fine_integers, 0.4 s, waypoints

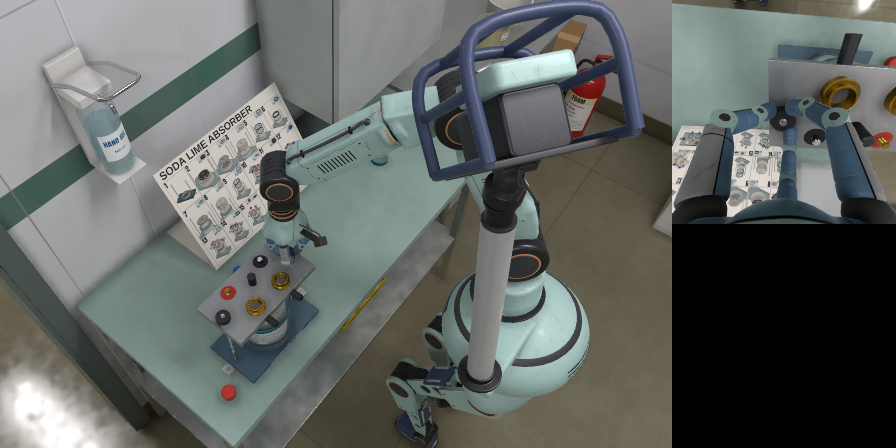R 352 277 223, 0 -1 -100, 44 90 -1, 21, tips 0 -18 145, 16 1 145, -13 17 145. Base. Camera -167 767 1283, 37 -47 -80, -78 -62 0
35202,27711,22264,-7045,-30615,81,2139,0,-1847,14529,1588,117,14503,-1326,1716,14527,0,0,0

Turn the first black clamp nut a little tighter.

35397,27800,22367,-18907,-25091,-21,2135,0,1115,12654,-2245,-514,11827,1548,-1887,11475,7,-6,-2
